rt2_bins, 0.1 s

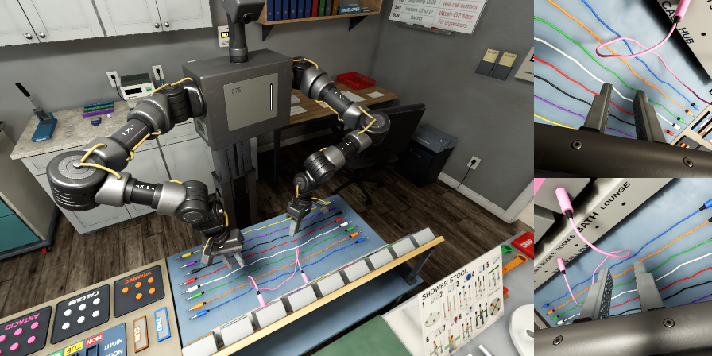R 464 -284 239, 26 18 -95, -50 -82 -29, 27. L 432 -22 176, 13 -31 -94, 31 -89 34, 27. Base. Camera 880 -433 944, -64 42 -64, 55 83 -1

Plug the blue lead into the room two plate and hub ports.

0 115 125 123 124 131 118 192 119 144 127 133 133 138 193 128 128 128
